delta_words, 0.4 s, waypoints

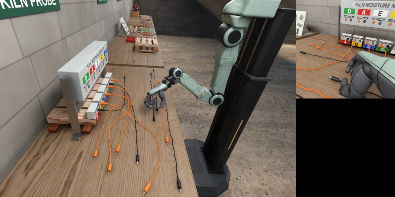R 74 575 796, 0 87 -49, -100 0 -1, 9, tips 22 36 129, 23 77 131, 8 52 89, -13 48 80. Base. Camera 622, 3 53 85, 100 -6 0

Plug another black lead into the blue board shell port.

R right 1 down 40 near 37 ccw 9 open 1t500500500i500501500m500500500r500500499 B500500500
